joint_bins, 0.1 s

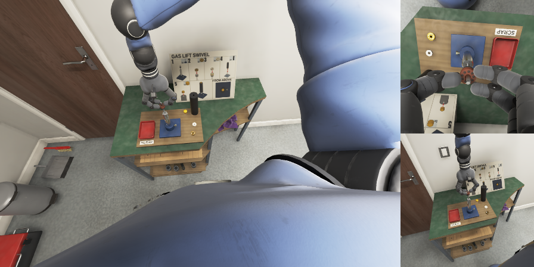R joints 110 16 -111 119 -67 9 111, 601 42 233, 0 0 -100, 17 99 0, 16, tips 0 -21 159, 15 19 160, -15 17 160. Torso joints 746. Base. Camera 120 -21 763, 46 -13 -88, -26 -96 0

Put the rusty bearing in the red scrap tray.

130 128 129 128 128 130 128 2 128 128 128 128 127 127 128 127 127 128 128 128 128
